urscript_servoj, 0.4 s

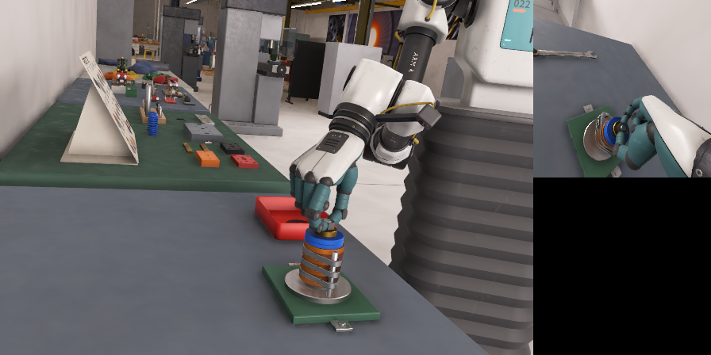R joints 16 8 100 -9 -82 28, 507 -318 99, 0 2 -100, 88 -48 -1, 5, tips 17 32 106, 20 61 108, 6 43 67, -10 40 60, -21 40 54. Torso joints 414. Base. Camera 1173 -292 333, -95 -17 -25, -20 97 11
servoj([0.2716, 0.1346, 1.7461, -0.1520, -1.4374, 0.4838])
rq_move(242)
set_thumb([0.017, 0.032, 0.106])
set_index([0.020, 0.061, 0.108])
set_middle([0.006, 0.043, 0.067])
set_ring([-0.010, 0.040, 0.060])
set_little([-0.021, 0.040, 0.054])
set_torso([0.414])
set_base([0.000, 0.000, 0.0000])

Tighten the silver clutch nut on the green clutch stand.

servoj([0.4858, -0.0433, 1.3683, -0.6855, -1.7410, 1.3279])
rq_move(255)
set_thumb([0.018, 0.036, 0.104])
set_index([0.019, 0.055, 0.105])
set_middle([0.006, 0.045, 0.063])
set_ring([-0.010, 0.042, 0.056])
set_little([-0.022, 0.041, 0.052])
set_base([0.000, 0.000, 0.0001])
